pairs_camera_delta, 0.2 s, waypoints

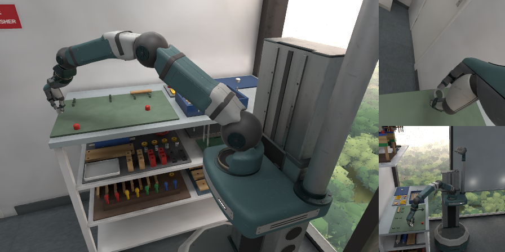R -536 -76 941, -1 87 49, -91 -21 37, 11, tips 15 28 124, 15 63 125, 7 44 64. Base. Camera 460, 1 -87 -49

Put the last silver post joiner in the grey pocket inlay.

position x=+23 y=-20 z=+13 rotation rx=+0.0 ry=+2.2 rz=+1.2 grip=-11 thumb thumb_x=+1 thumb_y=+10 thumb_z=-2 index index_x=+2 index_y=-9 index_z=-3 middle middle_x=+0 middle_y=+0 middle_z=+0 | base forward=+0 left=+0 turn_left=+0.0
